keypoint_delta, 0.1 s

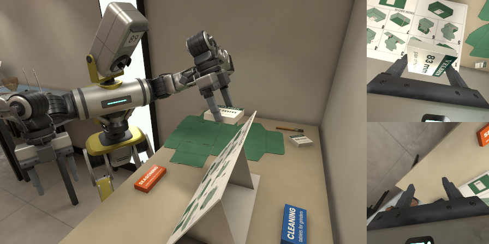R -340 364 423, 10 98 -14, 82 0 58, 70. L 112 252 581, 33 90 -28, 51 7 86, 91. Base. Camera 548, -2 43 90, 100 4 0

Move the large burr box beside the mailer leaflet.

R500500500 L450538490497498502505502507 B500500500
